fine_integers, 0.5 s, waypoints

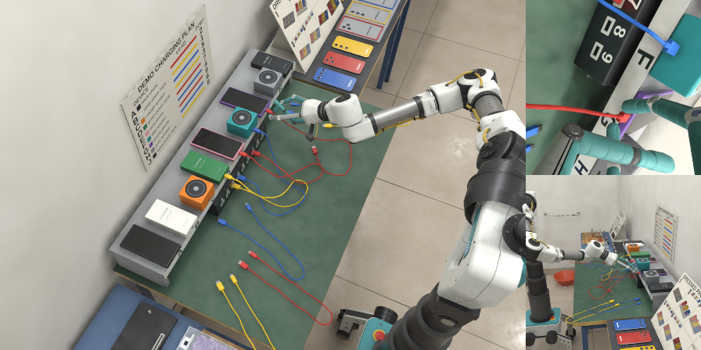R 672 -408 116, 81 -7 -58, 57 -5 82, 46, tips 0 53 154, 15 9 199, -15 8 199. Base. Camera 223 572 1385, 25 -49 -83, -90 -44 -1
67159,-40839,11554,17073,15593,8105,4553,0,5349,15403,1460,890,19918,-1473,830,19935,0,0,0

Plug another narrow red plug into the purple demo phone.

67111,-40762,11645,17071,15596,8107,2111,0,5348,15397,326,238,19638,-444,311,19671,2,62,1
